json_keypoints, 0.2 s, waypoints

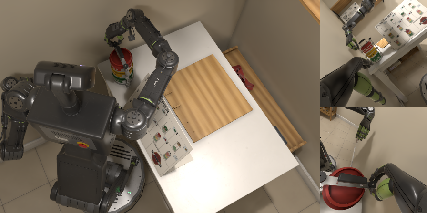R 519 25 223, -1 1 -100, -30 95 1, 16, tips 11 31 124, 23 61 125, 5 63 125, -10 43 56, -22 42 51. L 234 252 143, 21 -31 -93, -55 75 -37, 96, tips 15 12 123, 21 -106 124, 4 -106 125, -13 -107 122, -28 -104 102. Base. Camera -356 -372 1650, 39 6 -92, 24 -97 4
{"right": {"points": [520.4, 24.3, 343.2, 524.5, 8.2, 223.0, 513.8, 42.7, 223.4], "thumb": [11.1, 31.0, 123.8], "index": [23.4, 61.0, 124.9], "middle": [5.0, 63.2, 125.1], "ring": [-9.9, 42.6, 55.7], "little": [-22.1, 42.3, 50.6]}, "left": {"points": [208.2, 289.2, 254.7, 202.1, 295.8, 121.7, 265.4, 208.8, 165.2], "thumb": [15.1, 12.0, 123.1], "index": [21.1, -105.7, 124.2], "middle": [4.0, -106.2, 125.3], "ring": [-12.5, -106.9, 121.5], "little": [-28.1, -104.4, 102.2]}, "base": [0.0, 0.0, 0.000]}

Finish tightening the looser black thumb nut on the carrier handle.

{"right": {"points": [520.1, 24.6, 345.0, 521.1, 15.4, 224.9, 516.4, 36.2, 225.2], "thumb": [22.3, 66.2, 107.6], "index": [20.6, 44.9, 118.1], "middle": [5.1, 44.6, 115.9], "ring": [-10.0, 42.7, 55.6], "little": [-21.7, 42.3, 50.5]}, "left": {"points": [208.1, 288.9, 254.9, 201.9, 295.6, 121.9, 265.3, 208.6, 165.2]}, "base": [-0.2, 0.1, 0.000]}
